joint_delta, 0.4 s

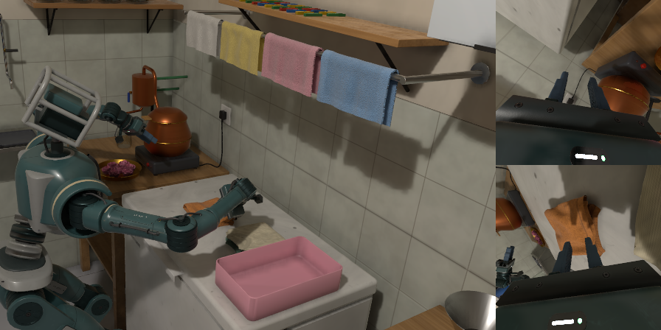R joints 91 54 -85 82 -51 74 26, 529 -204 71, 4 70 -71, -3 -71 -70, 26. L joints 144 79 -122 130 -105 65 -104, 464 299 165, 76 -8 -65, -19 92 -33, 38. Torso joints 260. Base. Camera -291 -1583 927, 51 77 -39, 85 -52 8

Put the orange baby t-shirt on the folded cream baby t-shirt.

R573443469525413526614513 L500500500500500500500500
